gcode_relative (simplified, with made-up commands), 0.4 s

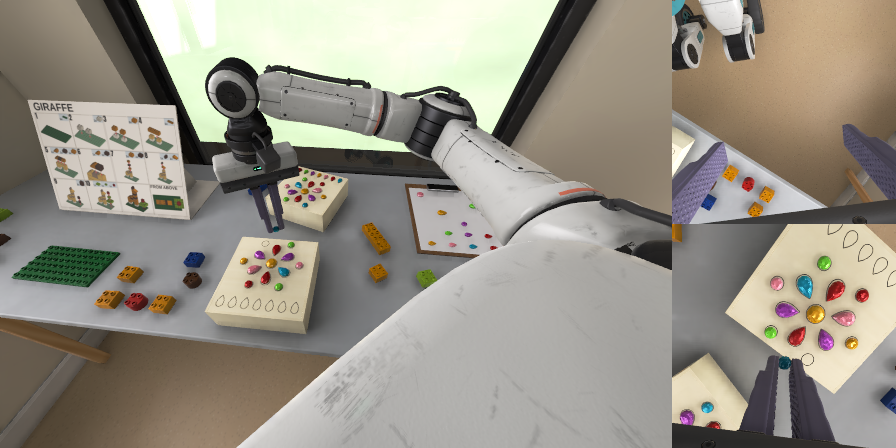R 483 -147 117, 0 0 -100, 23 97 0, 13. L 345 290 299, 0 0 -100, 0 100 0, 128. Base. Head -37 46. Camera 134 -49 465, 55 -42 -72, -61 -80 0

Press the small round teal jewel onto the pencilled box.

T1 G91 G1 X10.1 Y24.6 Z-12.4 A-0.1 B0.0 C0.4 S0.0
